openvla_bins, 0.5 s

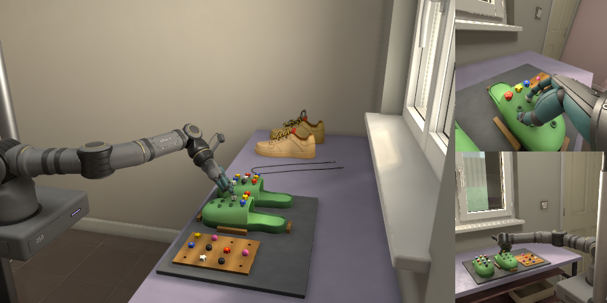R 11 117 1202, 62 74 28, 5 32 -95, 21, tips 13 16 104, 15 61 104, 6 37 62. Base. Camera 617, -1 -94 -33

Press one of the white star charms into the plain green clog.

128 130 128 127 127 126 72 128 128 128 127 130 129 128 128 128 128 128 128
